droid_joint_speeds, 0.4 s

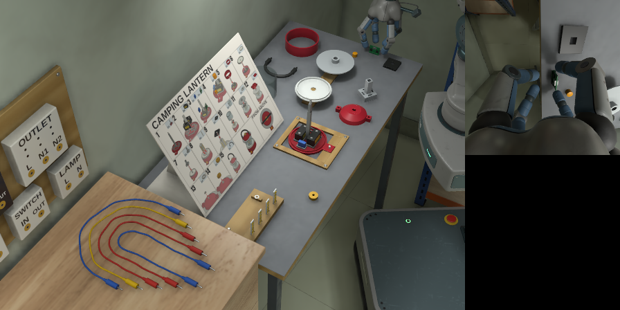R joints 107 -43 32 110 -10 42 -70, 207 -457 28, 8 12 -99, 97 20 11, 48, tips 0 -22 157, 45 0 158, 0 45 158, -22 0 158. Torso joints 576. Base. Camera 673 1286 1370, 1 -68 -73, -100 2 -3

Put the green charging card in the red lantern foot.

[0.00, 0.00, 0.00, 0.00, 0.00, 0.00, 0.00, 0.75, 0.000, 0.000, 0.000, -0.012, 0.000, 0.001, 0.000, -0.014, 0.000, 0.000, 0.000, 0.000, 0.000, 0.000, 0.000, 0.000]
